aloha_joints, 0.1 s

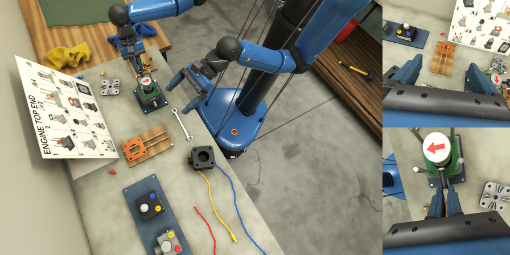R joints -1 26 73 20 -98 94, 592 -131 118, 0 34 -94, 100 0 0, 11. L joints -15 -6 125 -16 -67 -162, 544 152 250, 81 5 -59, 7 -100 0, 94. Torso joints 824. Base. Camera 698 484 853, -22 -33 -92, -88 48 3
[-0.263, -0.109, 2.176, -0.288, -1.169, -2.827, 1.00, -0.016, 0.450, 1.271, 0.349, -1.702, 1.638, 0.11, 0.824, 0.000, 0.000, 0.000]

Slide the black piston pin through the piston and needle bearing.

[-0.263, -0.109, 2.177, -0.288, -1.169, -2.827, 1.00, -0.012, 0.450, 1.267, 0.357, -1.700, 1.634, 0.09, 0.824, 0.000, 0.000, 0.000]
